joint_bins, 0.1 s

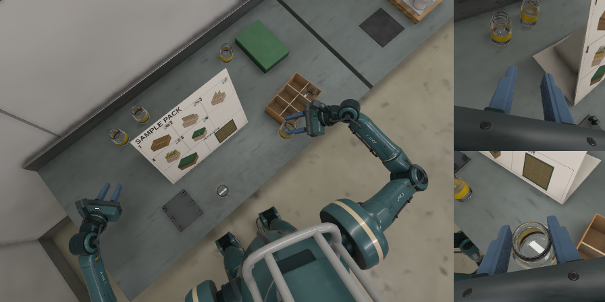R joints -6 66 13 115 -76 68 -46, 415 -299 196, 37 67 -64, 88 -48 0, 43. L joints 14 61 -2 105 -96 57 -22, 526 348 207, 67 -46 -58, -57 -82 1, 30. Torso joints 459. Base. Camera 270 49 1121, 18 -11 -98, -50 -87 0

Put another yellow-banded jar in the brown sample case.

138 130 122 111 133 133 118 78 128 128 128 128 128 128 128 70 128 128 128 128
